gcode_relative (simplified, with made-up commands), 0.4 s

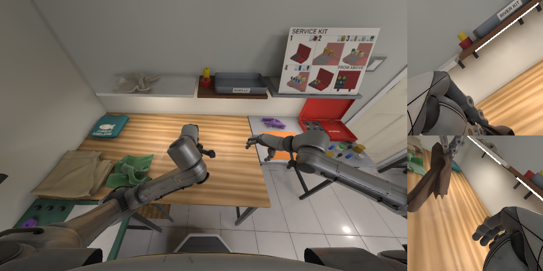R 505 -259 193, 12 13 -98, 69 70 17, 83, tips 11 1 134, 25 101 135, 7 101 135, -12 101 131. L 532 41 254, 34 0 -94, -94 0 -34, 0, tips 17 -42 134, 26 -54 136, 8 -55 137, -11 -51 131. Base. Head 0 48. Camera 133 -2 736, 67 0 -75, 0 -100 0

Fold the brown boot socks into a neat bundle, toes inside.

T1 G91 G1 X0.0 Y0.0 Z0.0 A0.0 B0.0 C0.0 S83.5
